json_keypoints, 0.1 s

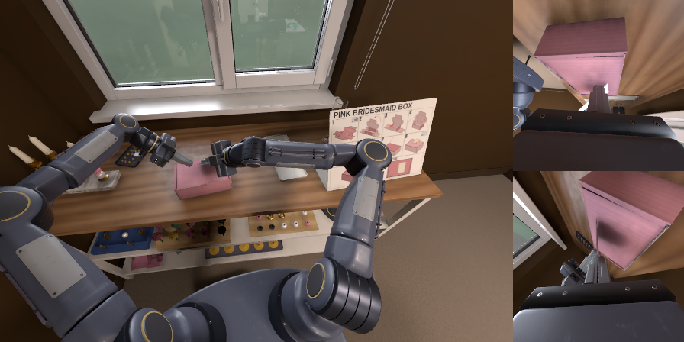R 530 48 127, 50 68 -54, -72 -3 -70, 0. L 569 113 100, -14 -67 -73, 98 -19 -1, 0. Base. Head -14 50. Camera 48 -18 622, 62 -15 -77, -24 -97 0
{"right": {"points": [470.1, -33.9, 191.2, 536.9, 48.4, 133.9, 522.3, 47.9, 119.8]}, "left": {"points": [585.2, 192.5, 187.9, 578.6, 110.6, 99.9, 559.0, 114.4, 100.1]}, "base": [0.0, 0.0, 0.000], "head": [-0.243, 0.874]}

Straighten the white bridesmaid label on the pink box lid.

{"right": {"points": [461.9, -34.4, 171.4, 528.5, 47.9, 114.0, 514.1, 47.4, 100.1]}, "left": {"points": [596.1, 168.4, 175.4, 585.1, 80.9, 93.4, 565.4, 85.6, 93.5]}, "base": [-0.1, 0.0, 0.000]}
